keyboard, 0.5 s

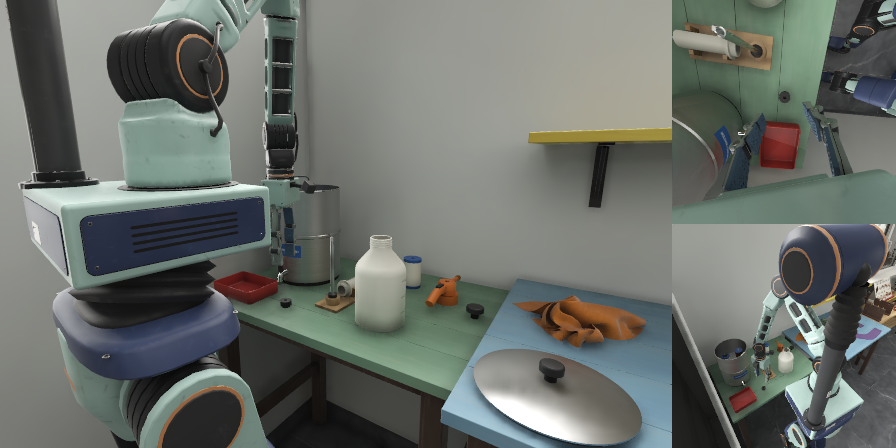R -131 245 850, 0 100 1, -26 1 -97, 66. Base. Camera 388, 0 20 98, 100 1 0

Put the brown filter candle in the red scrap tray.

> d5 r110 w13 e3 x1
